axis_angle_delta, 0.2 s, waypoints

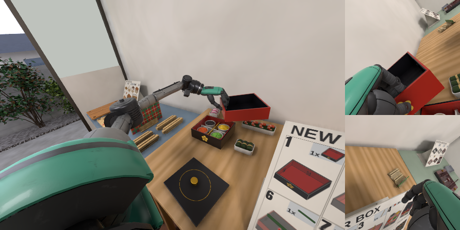R 451 -95 315, -1 -2 -100, 72 -70 1, 41, tips 15 8 124, 15 85 126, 6 44 74, -10 40 66, -21 39 60. L 606 391 155, 27 -35 -90, -50 74 -44, 1, tips 15 -37 125, 23 -54 126, 4 -52 125, -13 -50 122, -28 -54 109. Base. Head 56 23. Camera 141 78 439, 42 77 -48, 82 -55 -16

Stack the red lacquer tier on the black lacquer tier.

right position: -0.1 -0.1 0.0; rotation: 0.77 -0.64 0.04 0.1; gripper: 4.0; thumb: 0.0 0.0 0.0; index: 0.0 0.0 0.0; middle: 0.0 0.0 0.0; ring: 0.0 0.0 0.0; little: 0.1 0.0 -0.1
left position: -0.1 -0.1 0.2; rotation: -0.54 -0.83 -0.10 0.4; gripper: 0.0; thumb: -0.3 -3.1 -1.5; index: -0.3 1.6 -0.7; middle: 0.0 0.4 -0.2; ring: 0.2 0.7 -0.4; little: 0.0 0.1 0.0
base: 0.2 0.2 3.4
